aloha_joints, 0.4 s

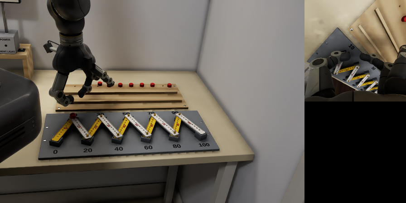R joints -30 36 -16 128 26 19 -11, 467 110 54, 5 0 -100, 99 -10 5, 24, tips 0 -25 158, 30 124 158, 0 22 160, -30 123 158. Torso joints 783. Camera -144 -406 520, 79 35 -50, 45 -89 10
[-0.526, 0.634, -0.276, 2.233, 0.462, 0.326, -0.196, 0.16, 0.000, -0.025, 0.158, 0.030, 0.124, 0.158, 0.000, 0.022, 0.160, -0.030, 0.123, 0.158, 0.783]

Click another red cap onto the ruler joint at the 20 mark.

[-0.610, 0.762, -0.351, 1.953, 0.359, 0.532, -0.129, 0.16, 0.000, -0.025, 0.157, 0.030, 0.124, 0.157, 0.000, 0.022, 0.160, -0.030, 0.124, 0.157, 0.783]
